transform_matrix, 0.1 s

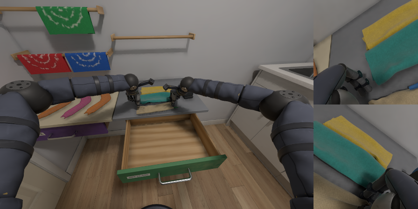R 688 -104 820, -1 8 -100, 99 15 0, 0, tips 15 39 125, 24 50 125, 6 47 125, -10 41 60, -21 40 54. L 659 121 834, -7 -7 -99, -95 -30 9, 26, tips 15 -26 124, 24 -67 126, 6 -67 125, -10 -40 66, -21 -40 59. Base. Head 0 39. Camera 136 0 1255, 78 0 -63, 0 -100 0
right matrix: -0.145 0.989 -0.009 0.688 0.986 0.145 0.084 -0.104 0.084 0.003 -0.996 0.820; gripper: 0.000; thumb: 0.015 0.039 0.125; index: 0.024 0.050 0.125; middle: 0.006 0.047 0.125; ring: -0.010 0.041 0.060; little: -0.021 0.040 0.054
left matrix: 0.304 -0.950 -0.068 0.659 -0.951 -0.299 -0.074 0.121 0.050 0.087 -0.995 0.834; gripper: 0.026; thumb: 0.015 -0.026 0.124; index: 0.024 -0.067 0.126; middle: 0.006 -0.067 0.125; ring: -0.010 -0.040 0.066; little: -0.021 -0.040 0.059
base: 0.000 0.000 0.000
head: -0.001 0.681

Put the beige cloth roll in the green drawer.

right thumb: 0.015 0.045 0.124; index: 0.023 0.045 0.124; middle: 0.006 0.045 0.124
left matrix: 0.296 -0.953 -0.069 0.659 -0.954 -0.291 -0.073 0.121 0.050 0.087 -0.995 0.834; gripper: 0.023; thumb: 0.015 -0.029 0.124; index: 0.024 -0.065 0.126; middle: 0.006 -0.066 0.125; little: -0.022 -0.040 0.058
